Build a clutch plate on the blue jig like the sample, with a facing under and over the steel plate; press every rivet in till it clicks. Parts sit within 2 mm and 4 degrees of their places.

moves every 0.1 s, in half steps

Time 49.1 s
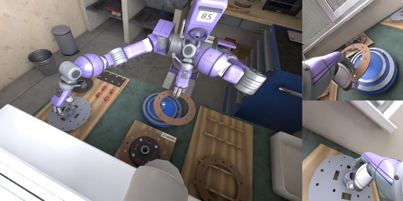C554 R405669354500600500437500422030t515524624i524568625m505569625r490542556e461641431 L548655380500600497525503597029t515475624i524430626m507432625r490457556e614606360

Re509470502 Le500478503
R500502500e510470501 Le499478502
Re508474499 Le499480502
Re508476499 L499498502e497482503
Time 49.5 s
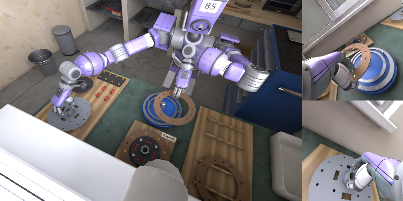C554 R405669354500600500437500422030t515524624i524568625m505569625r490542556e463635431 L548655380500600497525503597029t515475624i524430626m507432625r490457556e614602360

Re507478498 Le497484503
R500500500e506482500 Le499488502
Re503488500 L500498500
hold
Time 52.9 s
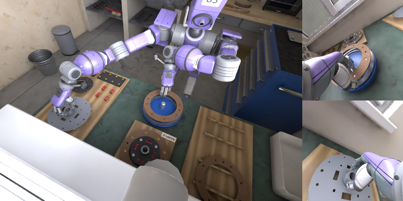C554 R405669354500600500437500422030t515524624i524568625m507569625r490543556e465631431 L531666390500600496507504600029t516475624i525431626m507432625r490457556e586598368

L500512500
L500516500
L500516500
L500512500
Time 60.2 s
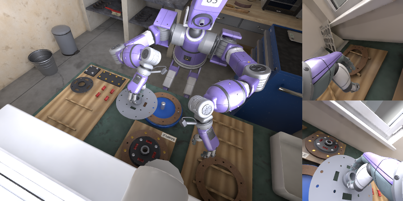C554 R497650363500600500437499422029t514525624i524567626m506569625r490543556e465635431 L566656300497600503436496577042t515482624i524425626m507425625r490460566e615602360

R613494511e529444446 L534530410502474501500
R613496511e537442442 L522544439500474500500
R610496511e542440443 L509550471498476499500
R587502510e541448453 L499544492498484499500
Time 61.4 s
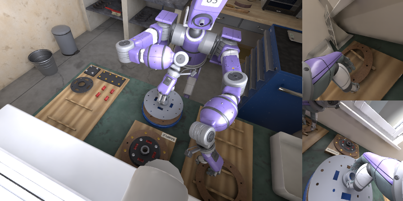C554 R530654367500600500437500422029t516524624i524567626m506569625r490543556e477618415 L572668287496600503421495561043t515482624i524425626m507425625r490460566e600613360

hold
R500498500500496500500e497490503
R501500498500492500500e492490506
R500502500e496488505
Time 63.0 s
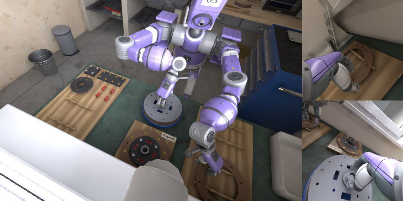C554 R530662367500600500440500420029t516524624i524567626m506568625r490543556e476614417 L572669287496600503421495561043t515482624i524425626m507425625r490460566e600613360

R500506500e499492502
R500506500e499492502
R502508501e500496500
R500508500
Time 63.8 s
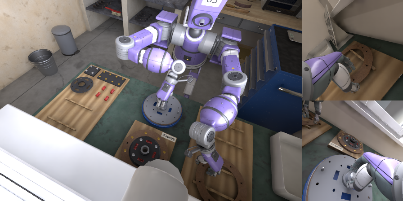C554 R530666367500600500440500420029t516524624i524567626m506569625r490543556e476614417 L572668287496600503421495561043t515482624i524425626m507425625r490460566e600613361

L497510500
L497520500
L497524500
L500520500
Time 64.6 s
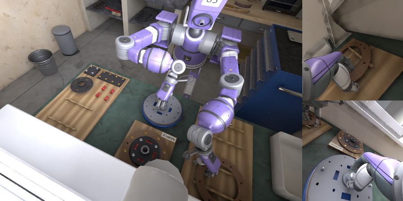C554 R530666367500600500440500420029t516524624i524567626m506568625r490543556e476614417 L571674287496600504421494561043t515482624i524425626m507425625r490460566e598616361

hold
hold
Lt500497500i500504500m500503500
Lt500495500i500506500m500505500
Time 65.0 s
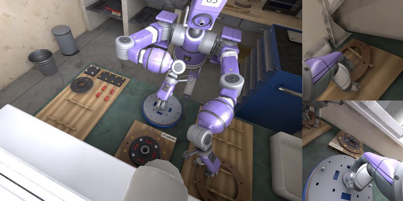C554 R530666367500600500440500420029t516524624i524567626m506569625r490543556e476614417 L571674286496600503421495561039t515481624i524427626m507427626r490460566e599616361

Lt500495500i500506500m500506500
Lt500495500i500507500m500506500
Lt500501500i500504500m500506500
Lt500495499i500503499m499502499
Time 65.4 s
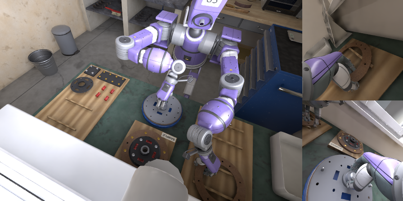C554 R530666367500600500440500420029t516524624i524567626m506569625r490543556e476614417 L571674286496600503421495561033t515480625i524432626m507432626r490460566e599616361

Lt501486497i499505498m499504498r500500498
Lt502478494i499508497m499507496r500500497
Lt502479494i499509497r500500497
Lt502479495i499511498m500510497r500500497
Lr500500497
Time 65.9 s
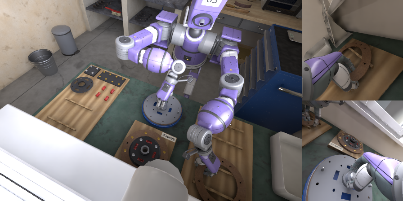C554 R530666367500600500440500420029t516524624i524567626m506569625r490543556e476614417 L571674287496600503421495561030t515476624i524432625m506431625r490460562e599616361

Lt501480495i499511497r500500497
Lr500499497
R500500500t501526492i498487496m499487495
Rt500509498i500496499m500496499 Lr500499498
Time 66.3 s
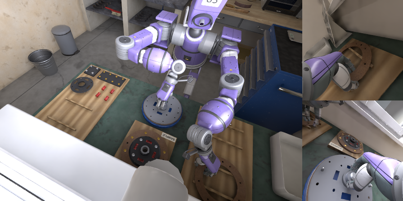C554 R530666367500600500440500420029t515524624i524567626m506569625r490543556e476614417 L571674287496600503421495561030t515477624i524432625m507432625r490459558e599616361

Rt500499500i500501500m500501500
Rt500499500i500501500m501501500 Lr500499498
Rt500499500i499502500m500502500
Rt500499500i500502500m500502500
Rt500495500i500506500m500505500r500499502
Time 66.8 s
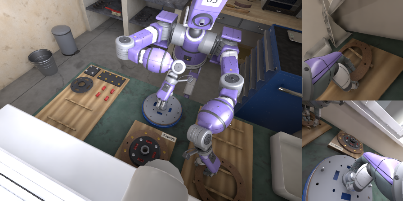C554 R530666366500600500440500420034t516521625i524570626m506571625r490543556e476614417 L571674287496600503421495561030t515477624i524432625m507432625r490458556e599616361

Rt500490500i500510500m500510500r500499505
Rt500492500i500509500r500497506
Rm500504500r500498506
Rt500499500r500499505
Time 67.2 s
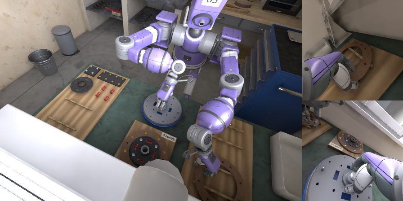C554 R530666367500600500440500420053t515513625i524580626m506581625r490540562e476614417 L571674287496600503421495561030t515477624i524432625m507432625r490458556e599616361

hold
R500498500t500501500r500500502 L500498500
R499490502 L500490500
R497480503 L500480500500502500500
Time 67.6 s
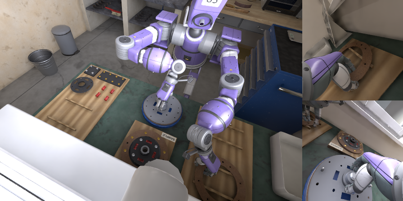C554 R530665367500600500440500420052t515513625i524580626m506580625r490540566e476614417 L571673287496600503421495561030t515477624i524432625m507432625r490458556e599616361

R495470506 L499466502499516502500
R487464512e487476515 L499454504497530500500
R466462529e470476535 L497434516497538500500
R444466549500498500500e450480560 L491424532497540500500t504480495m499511496r500499500
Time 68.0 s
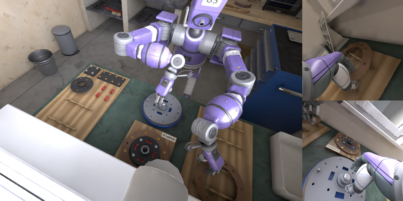C554 R527658369500600500440500420052t515513625i524580626m506580625r490540566e473610420 L571665288496600503433495574030t514476624i524432625m507431626r490458556e608609359

R426480563500490500500e428492591 L481434564497542500500
R418490569500480500500 L476458591496540499500
R415498572500476500500 L472482608498540499500e569470510
R412500569500474500500 L469494611498540499500e553480509
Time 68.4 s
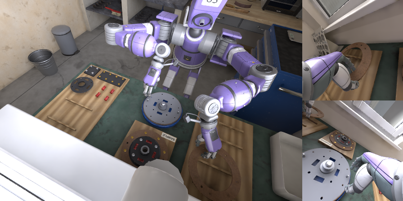C554 R511656383500600499450500414052t515513625i524580626m506580625r490540566e458610443 L566655304497600501457498590030t515476624i524432625m507432626r490457556e624601361

R406500561502474501500 L469500614498540499500e540484509
R402500555502474501500 L470500612498540499500e535486509
R403500559500476500500 L470500612498540499500e520488507
R408500568500474500500 L468500613498540499500e512490505
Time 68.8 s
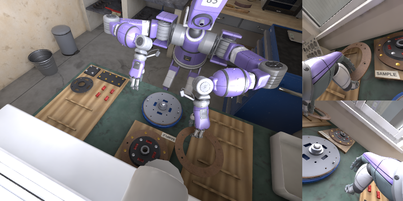C554 R492656395500600500466500406052t515513625i524580626m506580625r490540566e451614477 L560655327498600500484499599030t516476624i524432625m507432626r490457556e632598362

R420500579500474500500 L468498613498540499500e505488504
R428502585500474500500 L468500613500540500500e497488503
R429508584502476501500 L469502611500540500500e490488502
R427514580502474501500 L469502614497540500500
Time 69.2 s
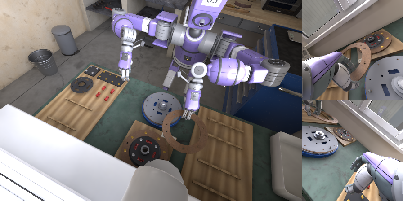C554 R476656412500600499484499401052t515513625i524580626m506580625r490540566e458618508 L554655350498600499513501599030t516476624i524432625m507432626r490457556e632595363

R444526557502474501500 L470500610497540500500
R463536536500476500500 L469500608498540499500
R480536517500484500500 L469506608498540499500e450488499
R491530508 L470516604497538500500e446490498
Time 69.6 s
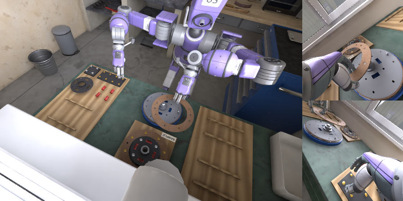C554 R467663421500600499500499400052t515513625i524580626m506580625r490540566e465619519 L547655373499600498540503591030t516476624i524432625m507432626r490457556e624593363

R499516502 L475526577497538500500e459506496
R500506500502500501500 L482536548500538500500t501480495e483522493
R501500498 L494536522500524500500e497524492
L504530511e497518495
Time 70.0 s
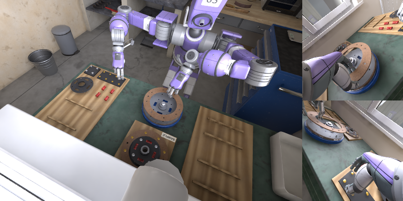C554 R467665421500600500500500400052t515513625i524580626m506580625r490540566e465619520 L544662385498600497561503579030t515476624i524432625m507432626r490457556e619596362

L503514505
hold
hold
L500500497
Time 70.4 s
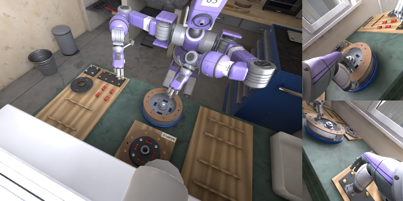C554 R467665421500600500500500400052t515513625i524580626m506580625r490540566e465619519 L544664385498600497561503579030t515476624i524432625m507432626r490457556e618597361

hold
L498500499
L497500497498498499500
L497500497497496497500
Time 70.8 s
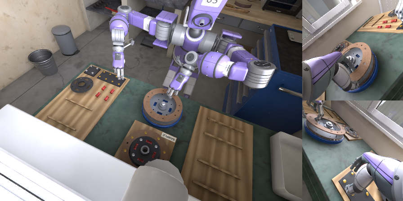C554 R467665421500600500500500400052t515513625i524580626m506580625r490540566e465619519 L544664385499600497561503579030t515476624i524432625m507432626r490457556e618597361

L497500497497496497500
L498502499
L500504500
Lt503480495i498510498m499511495
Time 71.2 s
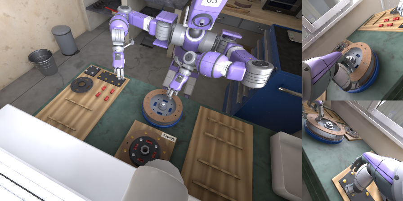C554 R467665421500600500500500400052t515513625i524580626m506580625r490540566e465619519 L544665385500600496559503580030t515476624i524432625m507432626r490457556e616597361

L500500500
hold
hold
L500500500499502502500
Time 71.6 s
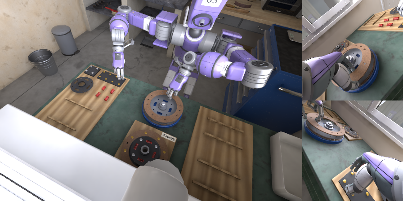C554 R467665421500600500500500400052t515513625i524580626m506580625r490540566e465619519 L544665385500600496560503580030t516476624i523432626m506432626r490457556e616597361

L502500501499504502500
L502504501
L500506500
L500510500t501480495i499511497
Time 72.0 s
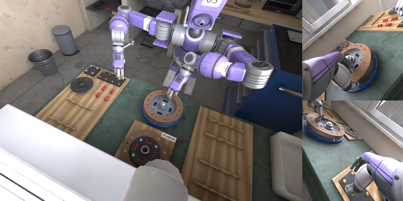C554 R467665421500600500500500400052t515513625i524580626m506580625r490540566e465619519 L544666385500600496561504579030t516476624i523432626m506432626r490457556e616598361

L500514500
L500514500
L500512500
hold
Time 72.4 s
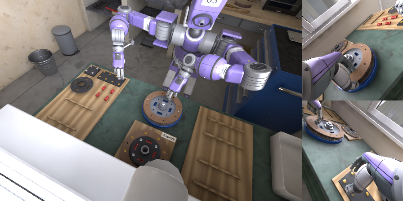C554 R467665421500600500500500400052t515513625i524580626m506580625r490540566e465619519 L544669385500600496561504579030t515476624i523432626m506432625r490457556e616600360

hold
hold
L500500500503500497500
L500500500504500495500
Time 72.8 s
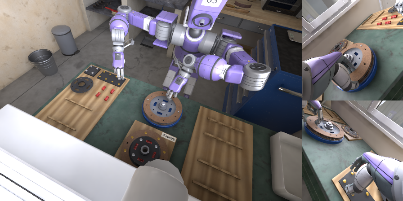C554 R467665421500600500500500400052t515513625i524580626m506580625r490540566e465619519 L544669385501600497561502579030t515476624i523432626m506432625r490457556e616600360

hold
L500500500
hold
L500500500500500500500
Lt501480495
Lt500485496i500508498m500508497
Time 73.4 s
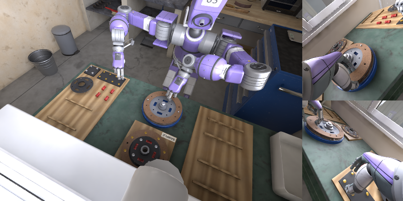C554 R467665421500600500500500400052t515513625i524580626m506580625r490540566e465619519 L544669385502600498561500579030t515476624i523432626m506432625r490457556e616600361

Lt500495499i500503499m500503499
Lt500501500i500499500m500499500
Lt500501500i500499500m500499500
Lt500501500i500498500m500498500
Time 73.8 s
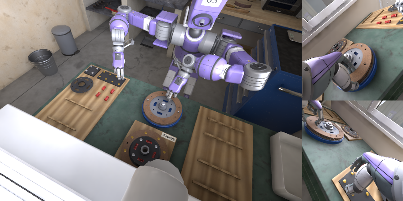C554 R467665421500600500500500400052t515513625i524580626m506580625r490540566e465619519 L544669385502600498561501579033t515479624i523431626m506430626r490457556e616600361

Lt500502500i500497500m500498500
Lt500504500i500493500m500494500r500501501
Lt500503500i500495500r500501505
Lr500503506
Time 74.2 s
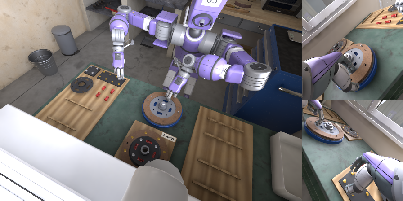C554 R467665421500600500500500400052t515513625i524580626m506580625r490540566e465619519 L544669385502600498561501579042t514482624i523425626m506425626r490458558e616600361

Lr500502507
Lr500501505
L500492500
L501484498
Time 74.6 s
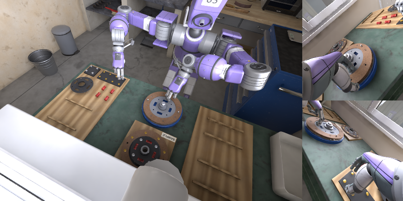C554 R467665421500600500500500400052t515513625i524580626m506580625r490540566e465619519 L544668385502600498561501579043t514482624i523425626m506424626r490460565e616600361

L504472495r500500501
L508464488501502498500e527472508
L519462469501510498500e564478509
L532466448502520501500e600494513
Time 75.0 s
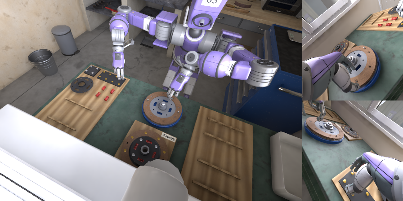C554 R467665421500600500500500400052t515513625i524580626m506580625r490540566e465619519 L546662382502600498563500577043t514482624i523425626m506424626r490460566e623595362

L545480430502524501500e623510518
L553492419502526501500
L555500416500526500500
L557500414500526500500
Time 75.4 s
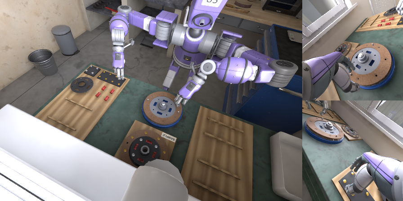C554 R467665421500600500500500400052t515513625i524580626m506580625r490540566e465619519 L556659366501600499576500565043t514482624i523425626m506424626r490460566e647600367

L557500414500524500500
L555500416502524501500
L555502413500526500500
L554504417500526500500e534514522
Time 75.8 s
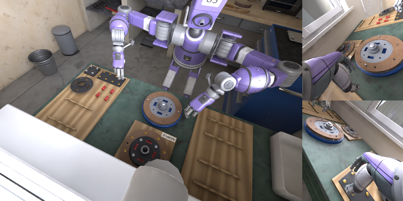C554 R467665421500600500500500400052t515513625i524580626m506580625r490540566e465619519 L567659349500600500586500551043t514482624i523425626m506424626r490460566e662606373

L544508432500526500500
L531514453500524500500
L517520475500516500500
L508520488
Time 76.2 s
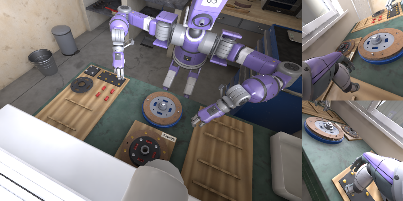C554 R467665421500600500500500400052t515513625i524580626m506580625r490540566e465620519 L574662338500600501593500537043t514482624i523425626m506424626r490460566e665608375

L503514497
L501506498498500499500
hold
hold
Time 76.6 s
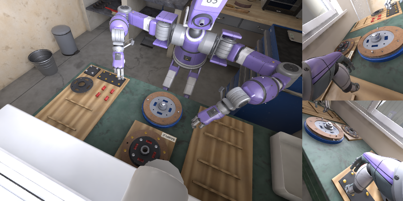C554 R467665421500600500500500400052t515513625i524580626m506580625r490540566e465620519 L575664337500600500593500536043t514482624i523425626m506424626r490460566e665609375

hold
Rt500497500i499504500m500495498
Rt499490501i496512501m499482489
Rt499481500i494520500m499469471
Rt500479498i494519498m500471459
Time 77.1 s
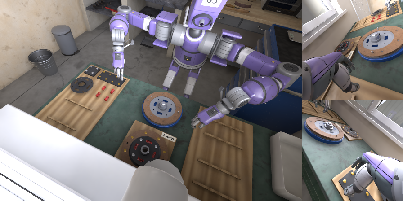C554 R467665421500600500500500400059t514503626i520594627m505559611r490540566e465620519 L575664337500600500593500536043t514482624i523425626m506424626r490460566e665609375

Rt501485497i495511497m501486466
Rm501495480
Rm500499492
Rt500499500
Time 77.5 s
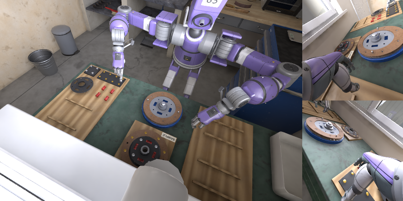C554 R467665421500600500500500400071t515488623i516604624m506544576r490540566e465620519 L575663337500600500593500536043t514482624i523425626m506424626r490460566e665609375

hold
hold
hold
R500516500t500504501i500496501
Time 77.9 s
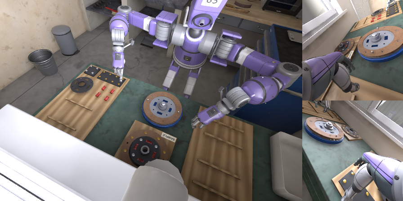C554 R467665421500600500500500400071t515488623i515604624m506544575r490540566e465620519 L575663337500600500593500536043t514482624i523425626m506424626r490460566e665609375

R500532500t500509501i500491501
R500542500t500511501i500488500
R500544500t500512500
R500538500t500511495i500497497
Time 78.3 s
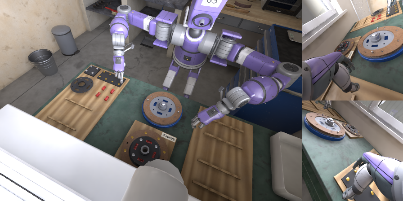C554 R467672421500600500500500400052t515500624i516589626m506544575r490540566e465619519 L575663337500600500593500536043t514482624i523425626m506424626r490460566e665609375

R500526500t500512488i500494490e499506502
R500514500t500511484i500489483
Rt501509487i501489485
Rt501511493i501491492
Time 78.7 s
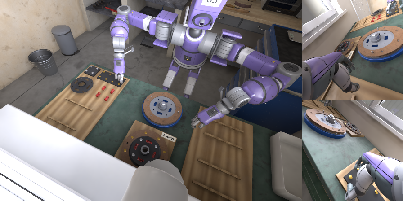C554 R467676421500600500500500400031t516515609i516578610m506544575r490540566e465620519 L575663337500600500593500536043t514482624i523425626m506424626r490460566e665609375

Rt501510498i501490498
Rt501511500i501489500
Rt500502499i501497499m500500499
Rt499495500i500498500
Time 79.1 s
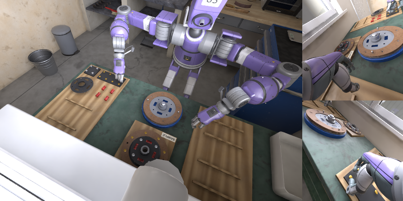C554 R467676421500600500500500400014t517527607i517567608m506544574r490540566e465620519 L575664337500600500593500536043t514482624i523425626m506424626r490460566e665609375

Rt500499500i500497500
Ri500497500
Rt501504500
Rt500504499
